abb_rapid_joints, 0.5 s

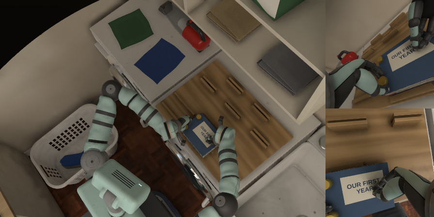R joints 114 30 -100 66 -76 82 -96, 553 63 911, -41 66 -62, 33 -53 -78, 0, tips 12 31 103, 17 39 104, 4 36 103. L joints 108 66 -93 124 89 -97 136, 512 180 913, 0 -1 -100, -95 -32 0, 28, tips 13 -19 105, 20 -60 105, 6 -60 105. Torso joints 170. Base. Camera 277 -300 2485, 12 37 -92, 79 -60 -13
T_ROB_R: MoveAbsJ [114.2,30.1,-99.6,66.0,-75.5,81.9,-95.9], vmax, fine, tool0;
T_ROB_R: g_MoveTo 0.0;
T_ROB_R: Set_thumb [12.1,31.0,103.3];
T_ROB_R: Set_index [17.5,38.9,104.4];
T_ROB_R: Set_middle [3.9,36.4,103.0];
T_ROB_L: MoveAbsJ [107.9,65.8,-92.7,124.5,89.3,-97.0,135.6], vmax, fine, tool0;
T_ROB_L: g_MoveTo 28.4;
T_ROB_L: Set_thumb [13.1,-19.1,104.6];
T_ROB_L: Set_index [19.7,-60.0,105.4];
T_ROB_L: Set_middle [5.8,-60.2,105.3];
Set_torso [170.3];
Set_base [0.0,0.0,0.0];

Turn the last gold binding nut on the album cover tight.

T_ROB_R: MoveAbsJ [113.9,30.1,-99.3,66.0,-75.4,81.6,-95.8], vmax, fine, tool0;
T_ROB_R: Set_thumb [12.1,34.3,102.2];
T_ROB_R: Set_index [17.8,40.4,104.5];
T_ROB_R: Set_middle [2.8,41.0,104.6];
T_ROB_L: MoveAbsJ [107.1,65.7,-91.6,124.4,89.9,-98.9,136.3], vmax, fine, tool0;
T_ROB_L: g_MoveTo 4.0;
T_ROB_L: Set_thumb [14.2,-34.2,101.6];
T_ROB_L: Set_index [19.7,-51.8,104.2];
T_ROB_L: Set_middle [4.8,-52.6,103.3];
